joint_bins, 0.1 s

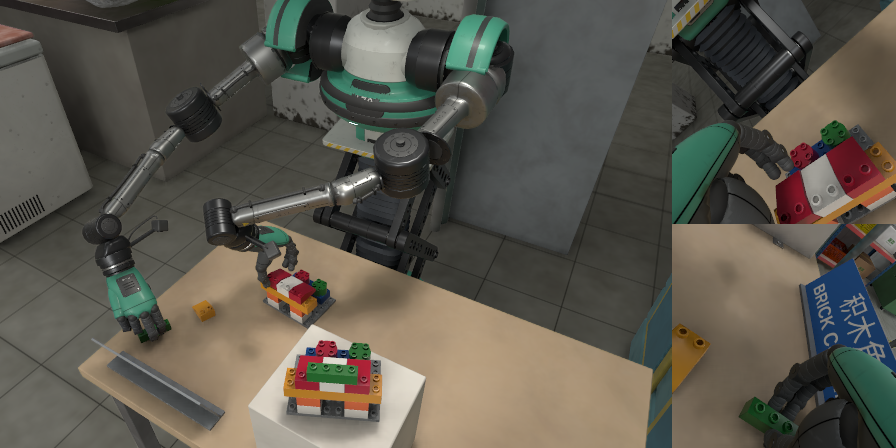R joints 66 31 -66 43 103 -58 -69, 624 -225 21, 0 0 -100, 45 89 0, 12, tips 15 33 124, 24 61 125, 7 60 126, -10 41 60, -21 41 54. L joints 81 -6 -91 46 104 -106 -134, 434 -44 92, 0 1 -100, 99 -15 0, 50, tips 15 -15 124, 24 -80 126, 7 -81 125, -10 -41 60, -22 -40 54. Torso joints 254. Base. Camera 1020 410 812, -68 -37 -63, -47 88 0

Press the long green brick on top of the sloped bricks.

128 128 128 128 128 128 128 0 128 128 128 128 128 128 128 128 128 128 128 128 128 128 128 132 131 129 134 124 133 130 154 128 128 128 128 128 128 128 128 128 128 129 129 128 128 130 128 128 128 128
